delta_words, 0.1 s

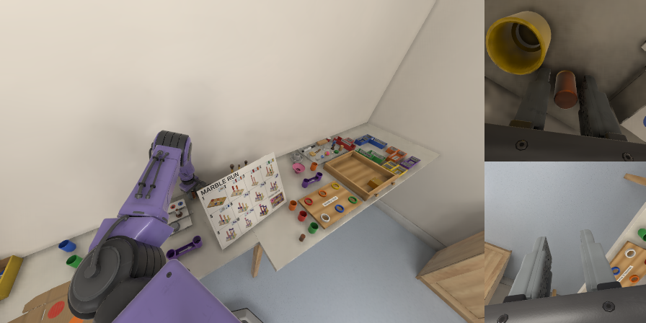R 488 336 23, -1 100 1, -91 -1 41, 33. L -275 751 553, 0 100 0, -54 0 -84, 33. Base. Head 35 42. Camera 774, 0 67 74, 100 0 0

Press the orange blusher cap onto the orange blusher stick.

R right 0 tipaway 0 L right 0 close 33 B500500500 E499500
